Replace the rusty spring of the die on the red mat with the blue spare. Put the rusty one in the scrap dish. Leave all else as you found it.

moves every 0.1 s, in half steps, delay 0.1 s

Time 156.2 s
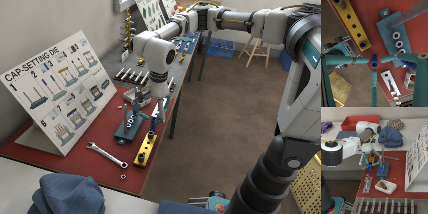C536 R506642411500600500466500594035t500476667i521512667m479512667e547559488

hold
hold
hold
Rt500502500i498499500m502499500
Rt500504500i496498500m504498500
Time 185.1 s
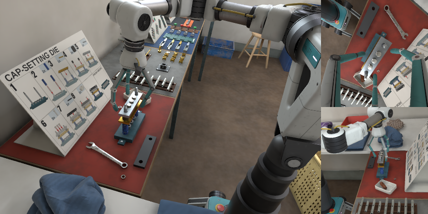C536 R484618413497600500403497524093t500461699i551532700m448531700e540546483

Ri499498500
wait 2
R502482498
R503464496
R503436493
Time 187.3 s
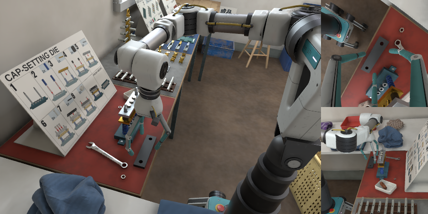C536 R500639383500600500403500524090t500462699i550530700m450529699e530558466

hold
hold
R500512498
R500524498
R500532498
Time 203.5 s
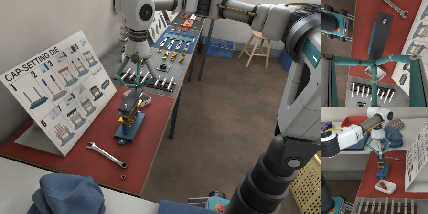C536 R488616426500600500414500551006t500492666i509505667m491505667e548545491

hold
hold
hold
hold
R503500496500546500500e502496502
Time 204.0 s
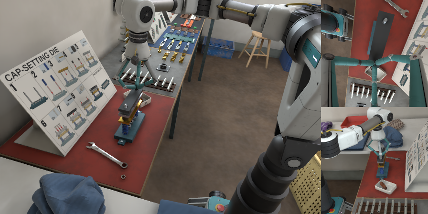C536 R488616426500600500414500551006t500492666i509505667m491505667e548546491

R503500496500592500500
R503498496500630500500t500504498i495497497
R503498496502642500500i494496497m506496497
R503498496502646500500t500505497m507495496
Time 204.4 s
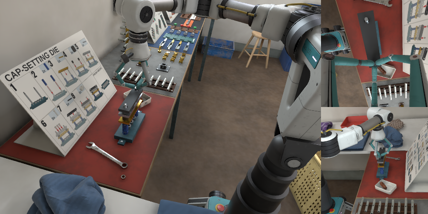C536 R488616426500600500459501591006t500492666i509505667m491505667e548545491

R503498496502646500500
R503498496500644500500
R503498496500644500500e504500503
R503498496500644500500
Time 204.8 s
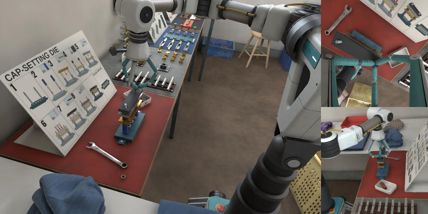C536 R488616426500600500540500592006t500492665i509505667m491505667e548546491

R503498496502646500500
R503498496502646500500
R503498496502646500500
R501498496500646500500
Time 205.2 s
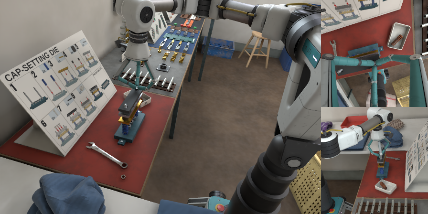C536 R488616426500600500595500532006t500492666i509505667m491505667e548546491

R501498496500646500500
R501500496500644500500e502500502
R501498496502644500500
R501498496502644500500
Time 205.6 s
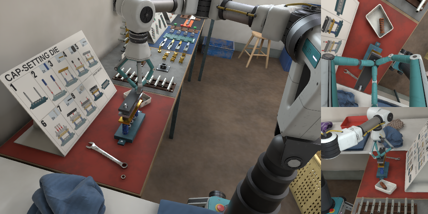C536 R488617426500600500587500451006t500492665i509505667m491505667e548546491

R501498496500646500500
R500498498500646500500
R502498498500646500500
R500498498500646500500
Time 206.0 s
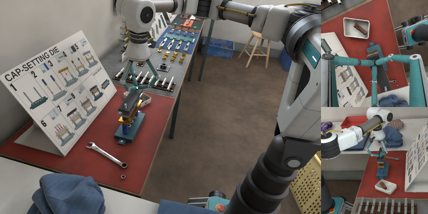C536 R488617426500600500522500403006t500492666i509505667m491505667e548547491

R502498498500638500500e504500503
R502498498500598500500
R502498498500554500500
hold
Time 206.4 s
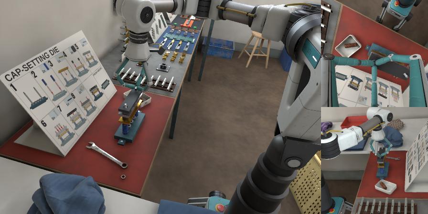C536 R488617426500600500461500408006t500492666i509505667m491505667e548547491

Rt500503499i496497498m505497498
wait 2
R502500498500496500500t500502499i498498499m502498499
R503500496500484500500t500500499i500500499m501500500
R503500496500444500500t500499500i501500500m499500500
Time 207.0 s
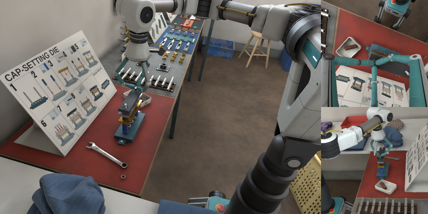C536 R488617426500600500460500408006t500492666i509505667m491505667e548547491

R502500498502402500500t500498500i502501500m498501500
R500498498502368500500t500497500i503502500
R500498498500354500500t500496500i503502500m498502500
R501498496500350500500t500496500i503502500m497503500
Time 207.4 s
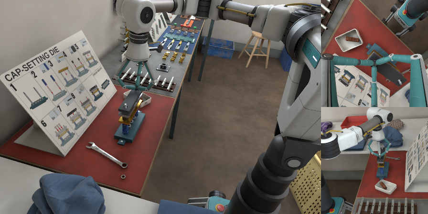C536 R488617426500600500514500401012t500489665i511506667m489506667e548547491

R501498496500350500500t500497501m497502500
R503498496500350502500t500497501
R500498498500350502500t500498501e502494502
R502498498500350500500
